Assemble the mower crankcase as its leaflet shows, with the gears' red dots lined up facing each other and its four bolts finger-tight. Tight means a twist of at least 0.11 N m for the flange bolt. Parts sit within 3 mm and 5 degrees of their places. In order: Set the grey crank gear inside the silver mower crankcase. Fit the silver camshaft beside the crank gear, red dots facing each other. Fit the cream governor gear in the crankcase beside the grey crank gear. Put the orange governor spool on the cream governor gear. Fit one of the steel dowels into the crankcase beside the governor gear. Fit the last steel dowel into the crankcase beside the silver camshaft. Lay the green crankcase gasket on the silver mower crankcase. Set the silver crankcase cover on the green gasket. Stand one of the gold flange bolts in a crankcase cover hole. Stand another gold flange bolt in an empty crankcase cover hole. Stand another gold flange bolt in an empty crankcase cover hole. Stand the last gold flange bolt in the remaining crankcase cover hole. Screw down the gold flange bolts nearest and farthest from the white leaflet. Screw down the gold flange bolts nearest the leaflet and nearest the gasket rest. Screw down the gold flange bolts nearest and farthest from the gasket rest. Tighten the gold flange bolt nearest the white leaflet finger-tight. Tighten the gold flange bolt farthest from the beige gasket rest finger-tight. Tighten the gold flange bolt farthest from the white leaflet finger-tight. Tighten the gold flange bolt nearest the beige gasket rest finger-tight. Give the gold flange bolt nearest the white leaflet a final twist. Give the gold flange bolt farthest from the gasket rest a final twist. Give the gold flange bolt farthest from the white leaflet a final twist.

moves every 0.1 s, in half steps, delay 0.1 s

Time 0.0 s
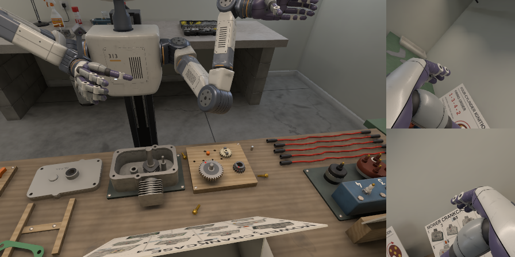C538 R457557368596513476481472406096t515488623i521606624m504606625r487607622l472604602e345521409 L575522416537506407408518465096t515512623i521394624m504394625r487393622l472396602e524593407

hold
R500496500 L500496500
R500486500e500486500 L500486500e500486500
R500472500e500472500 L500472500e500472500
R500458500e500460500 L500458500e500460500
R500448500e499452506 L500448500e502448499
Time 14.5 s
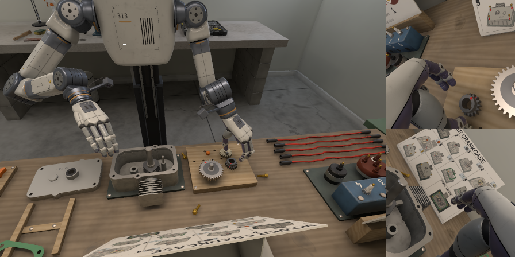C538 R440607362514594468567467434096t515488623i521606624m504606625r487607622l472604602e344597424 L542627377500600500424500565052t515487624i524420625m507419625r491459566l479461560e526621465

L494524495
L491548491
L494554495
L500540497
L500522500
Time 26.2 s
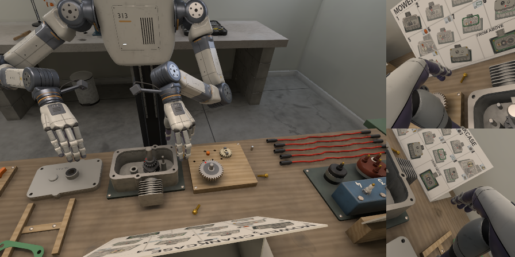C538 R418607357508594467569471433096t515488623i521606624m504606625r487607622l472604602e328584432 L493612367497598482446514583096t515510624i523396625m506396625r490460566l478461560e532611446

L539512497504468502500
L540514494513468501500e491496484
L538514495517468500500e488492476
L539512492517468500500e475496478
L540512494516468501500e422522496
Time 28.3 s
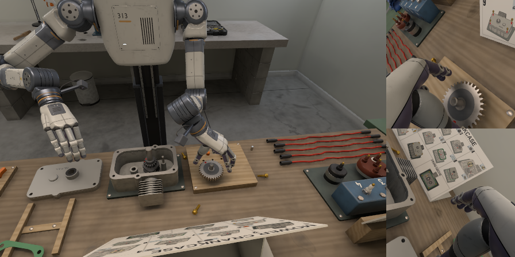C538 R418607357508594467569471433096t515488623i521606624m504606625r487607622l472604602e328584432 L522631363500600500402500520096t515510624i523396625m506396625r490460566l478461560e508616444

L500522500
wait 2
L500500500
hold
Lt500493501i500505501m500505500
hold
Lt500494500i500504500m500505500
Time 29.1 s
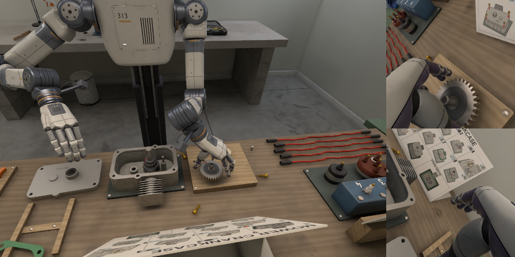C538 R418607357508594467569471433096t515488623i521606624m504606625r487607622l472604602e328584432 L522634363500600500402500520093t515507624i523399626m506399625r490460566l478461560e508616445

Lt500499500i500503500m500505500
Lt500502500i500503500m500505500
Lt500502500i500504500m500505500
Lm500505500
Li500503499m500505500
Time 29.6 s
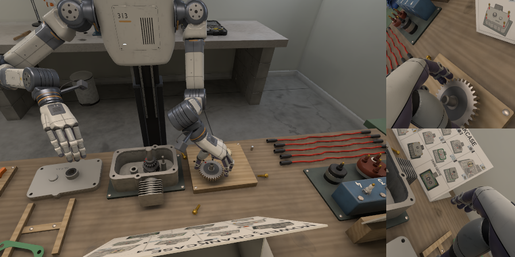C538 R418607357508594467569471433096t515488623i521606624m504606625r487607622l472604602e328584432 L522634363500600500402500520086t515506624i523404626m506406625r490460566l478461560e508616445

Li500503500m500505500
Li500504500m501500500
Li501505500
hold
Lt500498500i500499500m500501500
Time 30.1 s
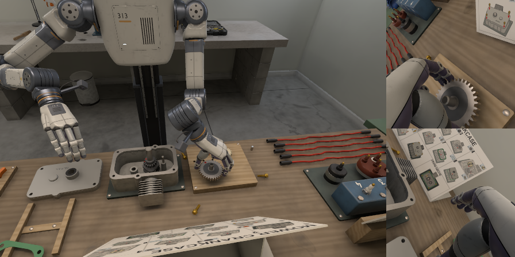C538 R418607357508594467569471433096t515488623i521606624m504606625r487607622l472604602e328584432 L522634363500600500402500520082t515506624i524411625m507409625r490460566l478461560e508616445

Lt500487502i499504501m500506500r500500499l501499498
Lt501477502i499509500m499511499r500500497l501500497
Lt501472501i499514500m500514498l501500497
Li499514500r500500497l501500497
Lt501473500i499514499m500513498r500500497
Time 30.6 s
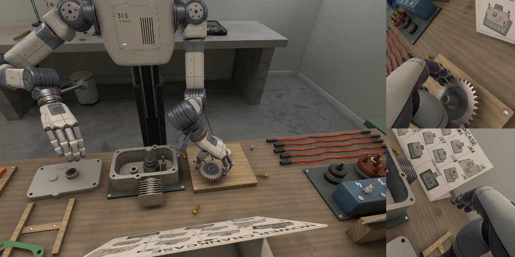C538 R418607357508594467569471433096t515488623i521606624m504606625r487607622l472604602e328584432 L522634363500600500402500520076t515502625i524411626m506411625r490460563l479461557e508616445

Ll501500498
Lr500500497l500500498
hold
Li499514500m500513499r500499497l500500498
L500494500
L500482500r500499498l500499498
L500464500
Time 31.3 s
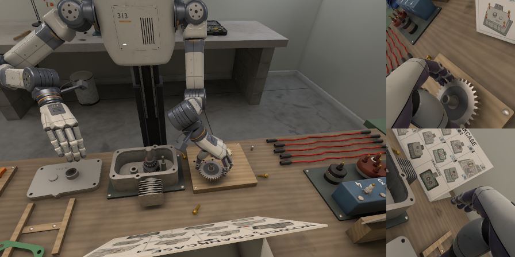C538 R418607357508594467569471433096t515488623i521606624m504606625r487607622l472604602e328584432 L522633363500600500402499520076t515502625i524411625m506411625r490459558l479461553e508616445

L499442498
L497426500499502498500t500473500r500499499l500499499
L497414500499508498500e479484471
L494412502500516500500e456484472
R498500501 L488406501501524502500r499499499l500499500e446482472
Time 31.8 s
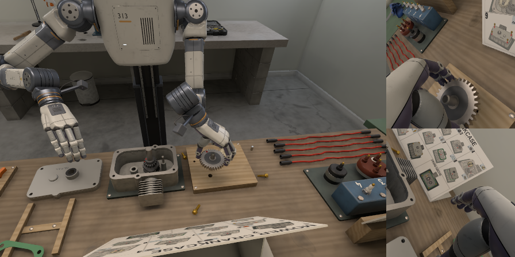C538 R419607357508594467569471433096t515488623i521606624m504606625r487607622l472604602e328584432 L522616363500600500403500525076t515502625i524411625m506411625r490458557l478459551e504613439

L481406501500532500500e453478472
L476414500500536500500e461480476
L467434501500540500500e471486483
L458456503500540500500
L450476501499540498500
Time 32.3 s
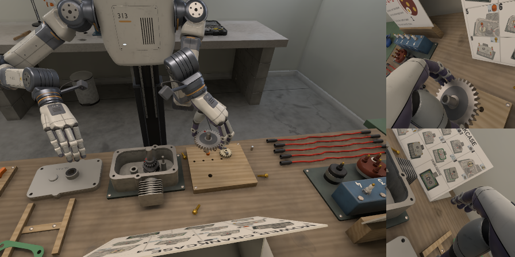C538 R418608357508594467569471433096t515488623i521606624m504606625r487607622l472604602e328584432 L516598363499600500414499551076t515502625i524411625m506411625r490457556l478458551e496609434

L445490502500540500500e504506509
L441496503500540500500e512508511
L442498504500540500500e519508509
L441498503500540500500e521506505
L442498501501540502500e527504500
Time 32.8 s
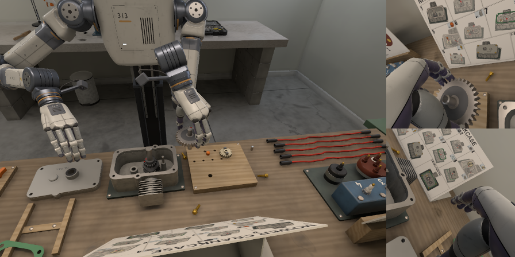C538 R418607357508594467569471433096t515488623i521606624m504606625r487607622l472604602e328584432 L500597364500600500440500580076t515502625i524411625m506411625r490457556l478458551e498611436

L442496501501540502500e535500495
L443496503500540500500e544498493
L445496502500538500500e548492488
L445496502501540502500e550488487
L447498501501540502500e548486486
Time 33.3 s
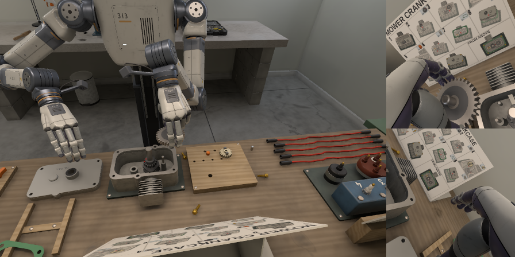C538 R418607357508594467569471433096t515488623i521606624m504606625r487607622l472604602e328584432 L486597364501600500471500596076t515502625i524411625m506411625r490457556l478458551e509609434

L447496501500540503500e547482484
L448496502500538503500e548478481
L448496502501538502500e546474478
L448496502501540502500e544470476
L448496500501540502500t501474500i498515499m501513498r500499500e543466475
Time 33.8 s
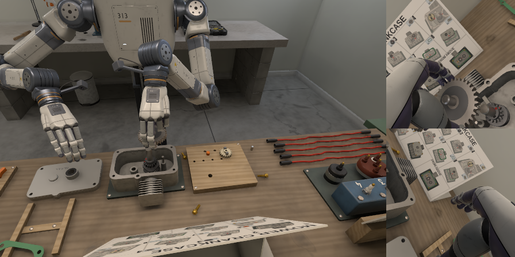C538 R418608357508594467569471433096t515488623i521606624m504606625r487607622l472604602e328584432 L472597365501600500506499600076t515502625i524411625m506411625r490457556l478458551e520604430

L448494500500540503500e542462473
L448496500500538503500e539458472
L450502501498540501500e537460476
L455516502500540500500e525474487
L462538502501538502500e514498502
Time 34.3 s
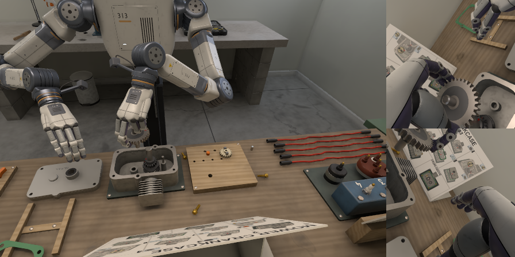C538 R418607357508594467569471433096t515488623i521606624m504606625r487607622l472604602e328584432 L459599365501600500540499592076t515502625i524412625m507411625r490457556l478458551e529594424

L470560499501536502500
L480574499501530502500
L489574498498520501500
L496568501498510501500
L500562500
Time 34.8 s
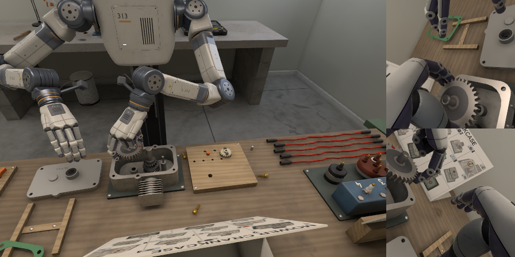C538 R418607357508594467569471433096t515488623i521606624m504606625r487607622l472604602e328584432 L455616365501600500559499580076t515502625i524412625m507411625r490457556l478458551e530600429

L500548500
L500522500
hold
hold
hold
hold
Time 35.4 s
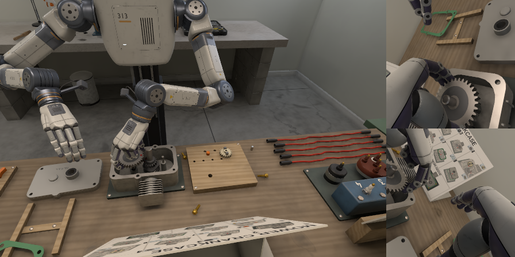C538 R418607357508594467569471433096t515488623i521606624m504606625r487607622l472604602e328584432 L455623365500600500559500580076t515502625i524412625m507411625r490457556l478458551e531602432

hold
L500494500
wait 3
L498498501502498503500
L496498501505498504500
hold
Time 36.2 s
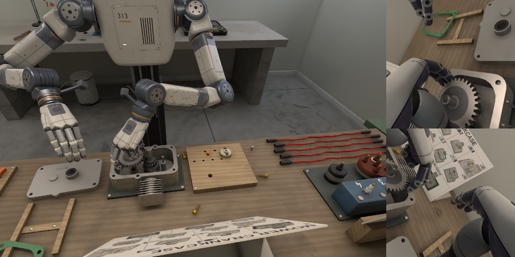C538 R418607357508594467569471433096t515488623i521606624m504606625r487607622l472604602e328584432 L454623365499600501559499581076t515502625i524412625m507411625r490457556l478458551e530602432

L500496500501498502500
hold
hold
hold
L500504500
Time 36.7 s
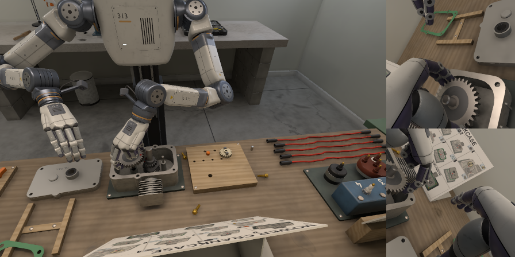C538 R418607357508594467569471433096t515488623i521606624m504606625r487607622l472604602e328584432 L454623365498600503558499581076t515502625i524412625m507411625r490457556l478458551e530602432

L500512500500502500500
L500516500t502473501i497514500
L500512500
hold
hold
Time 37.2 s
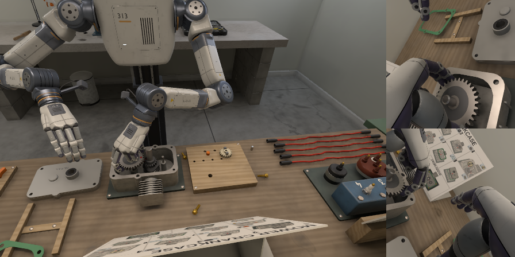C538 R418607357508594467569471433096t515488623i521606624m504606625r487607622l472604602e328584432 L454626365498600503559499581076t516502625i523411625m506411625r490457556l478458551e530603433

hold
L498508501
L498518501
L500518503
L500510500
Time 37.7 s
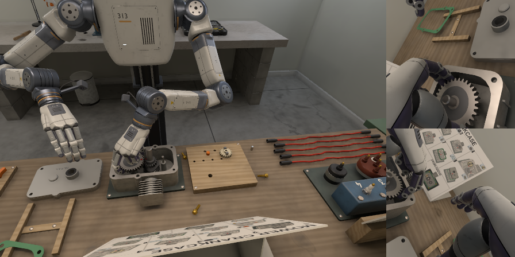C538 R418607357508594467569471433096t515488623i521606624m504606625r487607622l472604602e328584432 L454629365498600503559499581076t516502625i523411626m506411625r490457556l478458551e530604434

L500504500
hold
Lt500474501m501512499
hold
hold
L500504500t500487501i499507500m501506499
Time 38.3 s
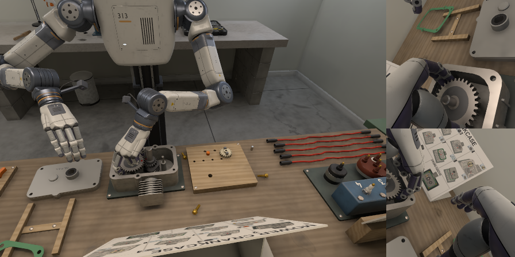C538 R418607357508594467569471433096t515488623i521606624m504606625r487607622l472604602e328584432 L454630365498600502559500581076t515502625i523411626m506411625r490457556l478458551e530604435

Lt501500500i500501500m500501500
Lt500502500i500498500m500498500
Lt500503500i500496500m500496500
hold
hold
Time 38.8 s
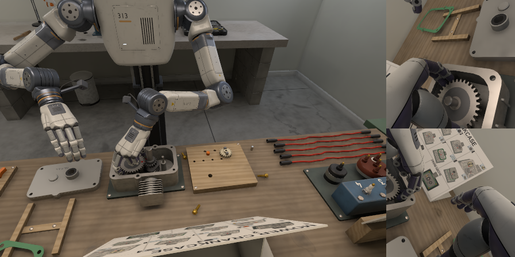C538 R418607358508594467569471433096t515488623i521606624m504606625r487607622l472604602e328584432 L454630365498600502559500581083t515506625i523407626m506409625r490457556l478458551e531604435

Lt500498500m500496500
Lt500496500m500496500
L499496498
L499486498m500495500
L499474498
L499462498i500497500m500497500r500501501l500500501
L500464500t500501500i500496500m500497500r500502503l501502503
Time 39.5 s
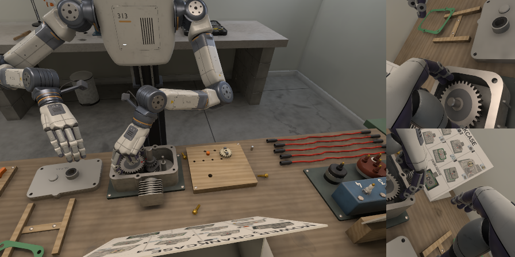C538 R418608357508594467569471433096t515488623i521606624m504606625r487607622l472604602e328584432 L454625365498600502559499581082t515503625i523406626m506404625r490457556l478458551e530603433

L500478500i500496500r501503504l501503504
Lr500502506l500501504
L500500500r500500504l500500503
Lr500500504l500500503
hold
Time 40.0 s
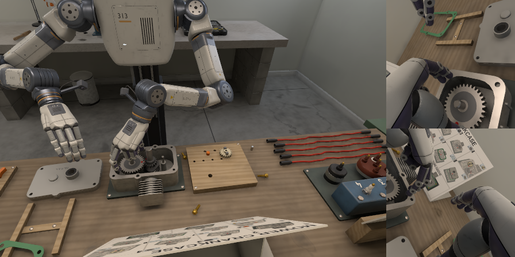C538 R418607357508594467569471433096t515488623i521606624m504606625r487607622l472604602e328584432 L454622365498600503559499581086t515504624i523402626m506402625r490459563l478460557e530602432

Lr500500502
Lr500500502l501500502
L502502499
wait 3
R539494507500500497500 L522480507500494500500t500490500i500510500m500511500
R577490512501498494500 L546464514500488500500t500490501i500504501m500505500r500500499l500500499
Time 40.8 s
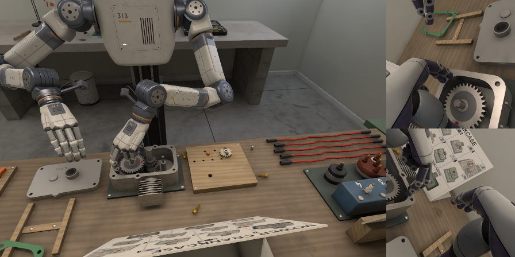C538 R418607357508594467569471433096t515488623i521606624m504606625r487607622l472604602e330585431 L455623365498600503559499581086t515504624i523403626m506402625r490460566l479461560e531602432

R602496516501498492500 L578468524497482500500t500497500i500502500r499500500l500501500
R595506517501498492500 L598484529497476500500t500498500i500502500m500504500r499500500
R561508511 L605496534493474500500t500499499i500501499r500500501l500500501
R523504506 L602498534487476502500i500502500m500504500
L595502534481478501500t500498500i500503500
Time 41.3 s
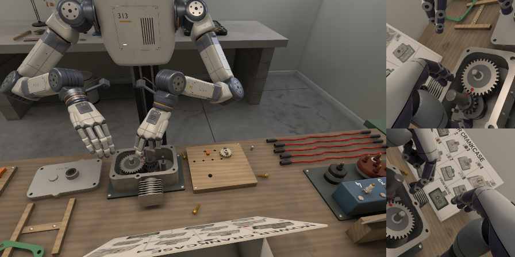C538 R439607361514594468568468434096t515488623i521606624m504606625r487607622l472604602e344596424 L476617372497600498543503590069t515495625i523409626m506412625r490460566l479461560e548603446

L591504532477476502500t500488500i500506500m500506499r500500499l500500499
L592510531481476501500t501474498i499513500m500513498r500500497l501500497
L591512529491478501500t500502500i500501500m500499500r500500499l501500500
L594514527504478499500r500500501
L592518523514478500500
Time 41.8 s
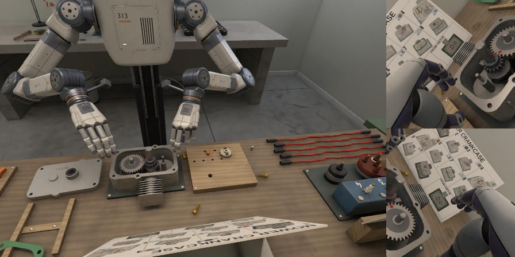C538 R439607361514594468568468434096t515488623i521606624m504606625r487607622l472604602e343596425 L500619379498599484524516596050t516483625i523417626m506418625r490460565l479461559e563600468

L595522524522476499500e545460537
L596524525523476501500
L600526528517474500500
L601532529510474500500
L602534531504474499500
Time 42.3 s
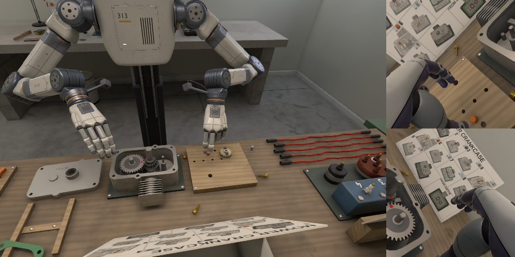C538 R438608361514594468568468434096t515488623i521606624m504606625r487607622l472604602e343596425 L524625386499600499503501600065t515494625i523413626m506413625r490460566l479461560e573590480

L596534528502478499500
L560522519500486497500
L525510507
hold
L499500498500500500500
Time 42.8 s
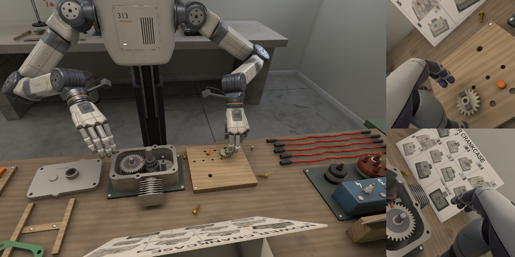C538 R438608361514594468568468434096t515488623i521606624m504606625r487607622l472604602e343596425 L540630391500600500490500599066t515494625i523413626m506413625r490460566l479461560e577584489

hold
L500500500500496500500
L500500497500492500500
L499500496500490500500
hold
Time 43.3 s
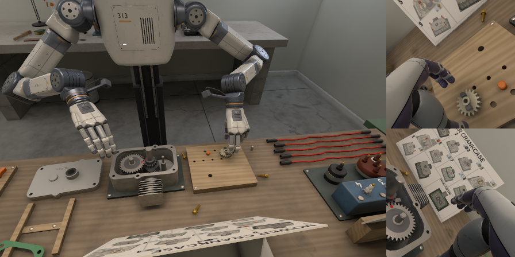C538 R439608361514594468568468434096t515488623i521606624m504606625r487607622l472604602e343596425 L540630390500600500486500599066t515494625i523413626m506413625r490460566l479461560e576586488

hold
hold
L494524499
L489548498
L490554500
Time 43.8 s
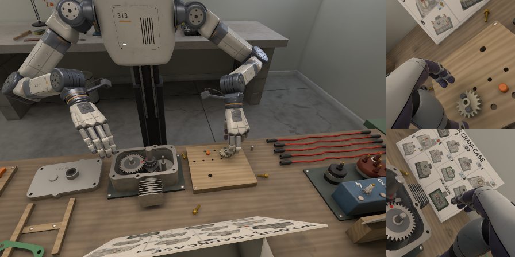C538 R438607361514594468568468434096t515488623i521606624m504606625r487607622l472604602e343596425 L539633390500600500484500599066t515494625i523413626m506413625r490460566l479461560e575589488

L496542501
L500522500
hold
Li500499500
hold
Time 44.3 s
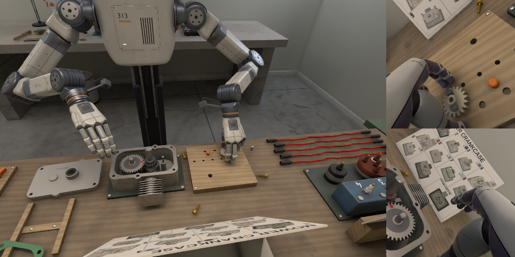C538 R438608361514594468568468434096t515488623i521606624m504606625r487607622l472604602e343596425 L538640390500600500484500599066t515494625i523413626m506413625r490460566l479461560e573591489

hold
Lt500496500i500503500m500505500
hold
Lt500496500i500504500m500505500
Lt500496500i500504500m500505500
Lt500496500i500504500m500505500
Li500504500m500505500
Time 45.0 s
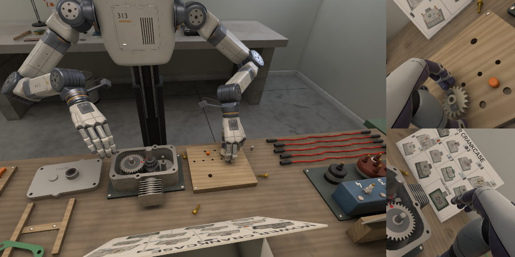C538 R438608361514594468568468434096t515488623i521606624m504606625r487607622l472604602e343596425 L538640390500600500484500599056t515489625i523417626m506419625r490460566l479461560e573591489

Lt500496500i500504500m500505500
Lt500496500i500505500m500505500
Lt500496500i500505500m500505500
Lt499500500i500505500m501500500
Li500506500m500499500
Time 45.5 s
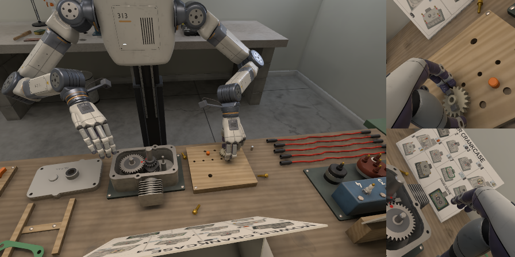C538 R438608361514594468568468434096t515488623i521606624m504606625r487607622l472604602e343596425 L538640390500600500484500599047t515486625i523422626m506426625r490460566l479461560e573591489

Li500506500
Li500506500
Lt501497499i500502499m500501499
Lt501490499i500504499m500504499r500500498l500500499
Lt501485498i499506498m500506498r500500497l500500497
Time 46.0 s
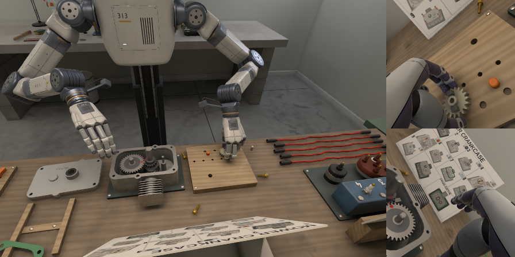C538 R438608361514594468568468434096t515488623i521606624m504606625r487607622l472604602e343596425 L538640390500600500484500599045t515485624i524426625m506425625r490460566l479461560e573591489

Lt501485498i499508499m500507499
Lt501485498i499509499r500500497l501500497
L500494500m500507499r500500497l501499497
L500484500i499509498
L493468497r500500497l500500498
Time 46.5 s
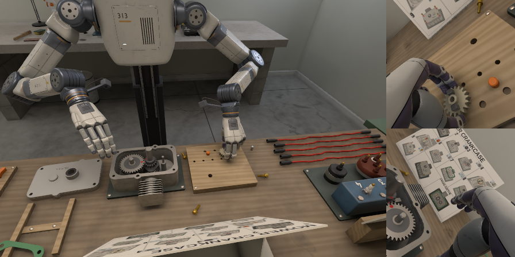C538 R438608361514594468568468434096t515488623i521606624m504606625r487607622l472604602e343596425 L538639390500600500484500599042t515484624i524426626m506427625r490460561l479460555e573591489

L484452494l500500498
L464444486r500499497l500500498
L438444478
L418450470r500499498l500499498
L411454467
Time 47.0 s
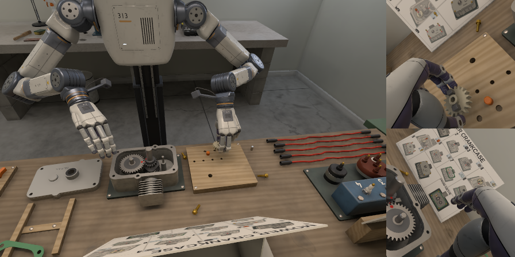C538 R439607361514594468568468434096t515488623i521606624m504606625r487607622l472604602e344596425 L527626386500600500484500599041t514484624i524427625m506428625r490459558l479460552e569595478

L408458467t502486498r499499498
L407462468
L407468468
L405472466r500498499l500499500
L405478466e431514416
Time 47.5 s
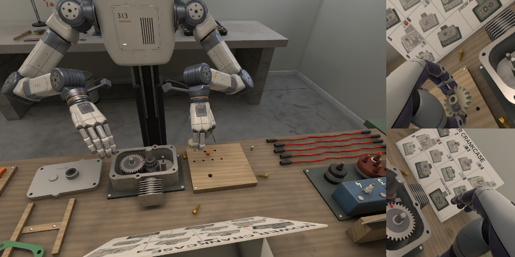C538 R438608361514594468568468434096t515488623i521606624m504606625r487607622l472604602e344596425 L504617378500600500484500599041t515484624i524427625m506428625r490458556l478459551e553604456

L403482466e428508421
L409492468e430506435
L417502473e436506450
L439520479
L468538489
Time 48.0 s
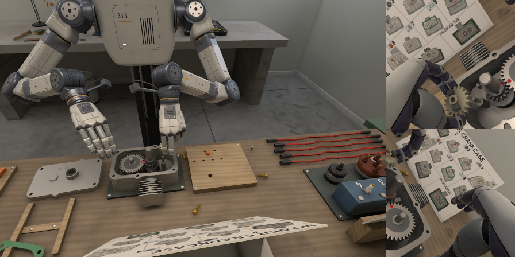C538 R438608361514594468568468434096t515488623i521606624m504606625r487607622l472604602e344596425 L482616370500600500484500599041t515484624i524427625m506428625r490457556l478458551e537606441

L488540496
L500524500
hold
hold
hold
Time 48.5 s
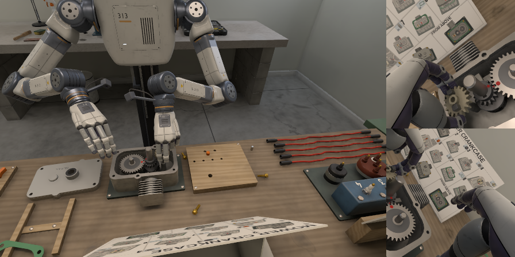C538 R438608361514594468568468434096t515488623i521606624m504606625r487607622l472604602e344596425 L481622370500600500484500599041t515484624i524427625m506428625r490457556l478458551e536607442

L502506499502502499500
L503512498503502498500
L502514499503502498500
L500512500
hold
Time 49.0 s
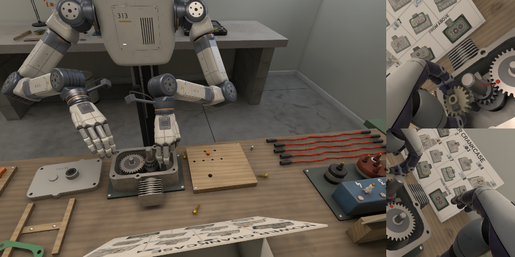C538 R438608361514594468568468434096t515488623i521606624m504606625r487607622l472604602e343596425 L481624369501600502486498599041t515484624i524427625m506428625r490457556l478458551e536607443

L500504500
hold
hold
hold
L500516500
L498530501
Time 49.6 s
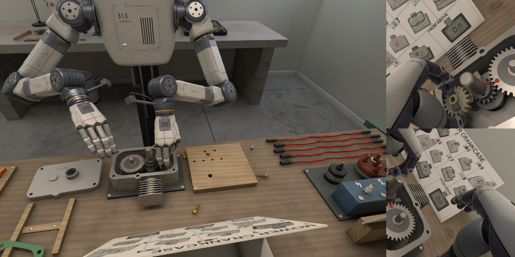C538 R438608361514594468568468434096t515488623i521606624m504606625r487607622l472604602e343596425 L481625369501600502486498599041t515484624i524427625m506428625r490457556l478458551e536608443

L498532501
L500520500
L500510500
hold
hold
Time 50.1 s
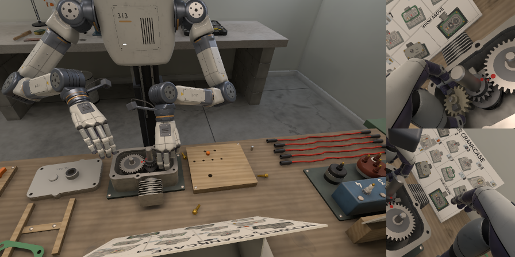C538 R438608361514594468568468434096t515488623i521606624m504606625r487607622l472604602e343596425 L481630369501600502486498599041t515484624i524427625m506428625r490457556l478458551e536609445

Lt501489498i499506499m500504498
Lt500496500i500502500m500501500
Lt500501500i500499500m500499500
Lt500503500i500497500m500497500
Lt500505500i500495500m500495500
Lt500505500i500493500m500491500r500502504l501502502
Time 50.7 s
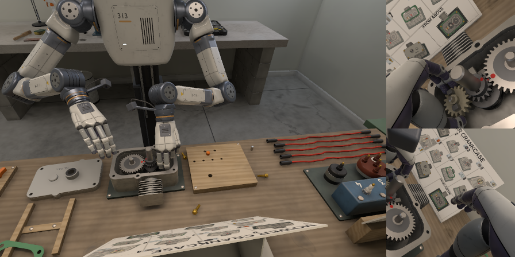C538 R438608361514594468568468434096t515488623i521606624m504606625r487607622l472604602e343596425 L481630369501600502486498599046t514486624i524424625m506426625r490457556l478458551e536609445

Lt500502500i500495500l500501503
L500502500m500492500r500502507l501502506
L500500497t501499500m500492501r500500504
L502492496m500492501r500500502l500500502
L502480496m500492501r500500502l500500502
